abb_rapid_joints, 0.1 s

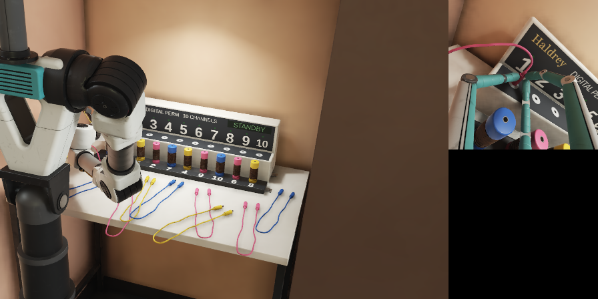R joints 25 -8 -54 62 -63 -52 170, 725 124 112, 97 -4 -23, -1 -99 16, 10, tips 0 -14 195, 11 5 198, -1 7 197. Torso joints 494. Base. Camera -886 -646 864, 88 19 -43, 25 -97 8
MoveAbsJ [25.1,-7.5,-53.8,61.6,-63.2,-52.4,169.8], vmax, fine, tool0;
g_MoveTo 9.5;
Set_thumb [0.0,-14.5,195.2];
Set_index [10.6,4.9,198.1];
Set_middle [-1.3,7.2,196.6];
Set_torso [494.2];
Set_base [0.0,0.0,0.0];

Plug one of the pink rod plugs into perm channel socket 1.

MoveAbsJ [23.9,-7.2,-53.8,64.1,-63.1,-53.4,168.3], vmax, fine, tool0;
g_MoveTo 11.6;
Set_thumb [0.0,-15.5,196.2];
Set_index [10.6,5.9,198.1];
Set_middle [-5.3,8.2,197.6];
